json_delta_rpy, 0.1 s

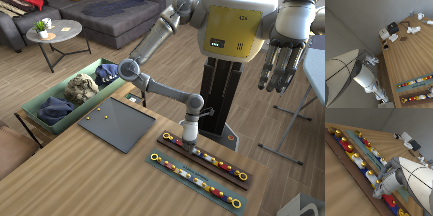R 496 -37 38, 0 0 -100, 99 14 0, 5, tips 17 36 122, 19 67 124, 7 48 72, -11 45 64. L 581 129 582, 0 0 -100, -100 0 0, 104, tips 9 10 133, 25 -112 135, 6 -113 135, -11 -113 131. Base. Camera 1056 45 863, -66 -27 -71, -37 93 -1

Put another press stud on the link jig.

{"right": {"grip": 0.10, "thumb": {"thumb_x": -1.0, "thumb_y": -5.2, "thumb_z": 0.0}, "index": {"index_x": -1.0, "index_y": 4.2, "index_z": 0.0}}}
